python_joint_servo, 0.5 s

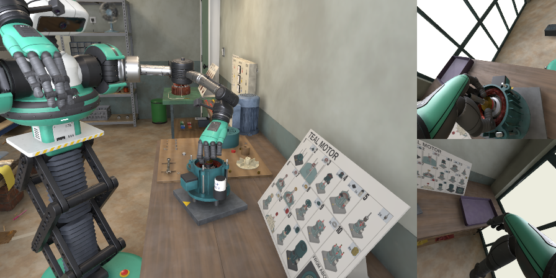R joints 109 60 -69 113 -99 95 -129, 462 -212 424, 0 0 -100, 100 0 0, 96, tips 15 -12 123, 21 106 124, 4 106 125, -13 107 122, -28 104 102. L joints 91 49 -96 77 124 -61 -64, 547 193 151, 0 -1 -100, -17 99 -2, 14, tips 16 -26 107, 18 -65 107, 6 -45 64, -10 -42 58, -22 -41 52. Torso joints 305. Base. Camera 1041 -469 539, -56 75 -35, 80 60 0
right.servo_j([1.900, 1.055, -1.213, 1.980, -1.732, 1.665, -2.257])
right.gripper.move(0.096)
right.move_thumb(0.015, -0.012, 0.123)
right.move_index(0.021, 0.106, 0.124)
right.move_middle(0.004, 0.106, 0.125)
right.move_ring(-0.013, 0.107, 0.122)
right.move_little(-0.028, 0.104, 0.102)
left.servo_j([1.588, 0.862, -1.678, 1.337, 2.167, -1.069, -1.125])
left.gripper.move(0.014)
left.move_thumb(0.016, -0.026, 0.107)
left.move_index(0.018, -0.065, 0.107)
left.move_middle(0.006, -0.045, 0.064)
left.move_ring(-0.010, -0.042, 0.058)
left.move_little(-0.022, -0.041, 0.052)
torso.move(0.305)
base.move(0.000, 0.000, 0.000)

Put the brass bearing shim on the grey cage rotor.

left.servo_j([1.569, 0.863, -1.679, 1.337, 2.163, -1.050, -1.137])
left.gripper.move(0.000)
left.move_thumb(0.015, -0.028, 0.105)
left.move_index(0.019, -0.060, 0.106)
left.move_middle(0.006, -0.045, 0.065)
left.move_ring(-0.011, -0.042, 0.057)
left.move_little(-0.021, -0.041, 0.053)
